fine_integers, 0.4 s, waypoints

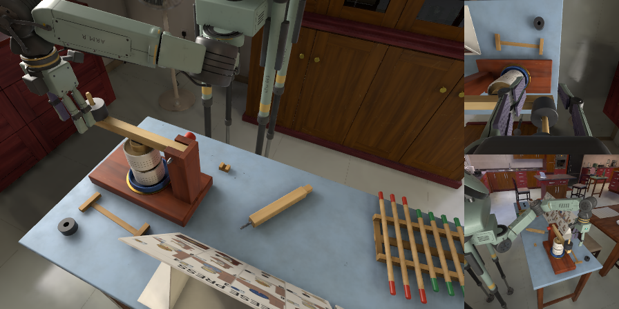R 711 -171 1074, -1 0 -100, -3 -100 0, 60. Base. Camera 1020 371 1518, -62 -25 -75, -41 91 3
71075,-17086,107394,-31408,446,121,6031,0,0,0

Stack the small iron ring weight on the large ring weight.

81648,-16660,97020,-31418,432,-3,6032,-17,5,0
